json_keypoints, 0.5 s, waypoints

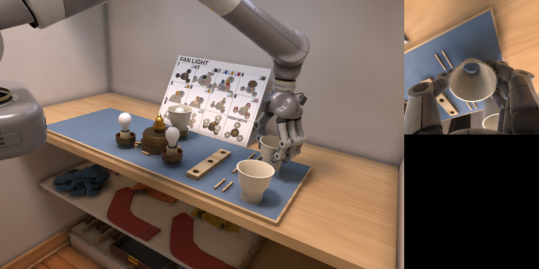R 734 -150 86, 0 0 -100, -9 -100 0, 69, tips 0 -45 175, 30 36 178, 0 47 178, -30 36 178. Base. Camera 77 -646 440, 57 73 -38, 80 -60 6
{"arm": {"points": [734.3, -149.9, 206.2, 738.2, -105.8, 86.0, 730.3, -194.8, 86.4], "thumb": [0.0, -45.2, 175.4], "index": [30.3, 36.1, 177.8], "middle": [0.0, 47.4, 178.2], "ring": [-30.3, 36.3, 177.6]}, "base": [0.0, 0.0, 0.000]}

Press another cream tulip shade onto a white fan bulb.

{"arm": {"points": [649.7, -74.2, 312.4, 652.6, -39.0, 191.8, 647.1, -113.2, 193.0], "thumb": [0.0, -15.8, 168.6], "index": [30.3, 21.8, 174.9], "middle": [0.0, 22.7, 174.2], "ring": [-30.3, 22.8, 174.8]}, "base": [0.1, 0.0, 0.000]}
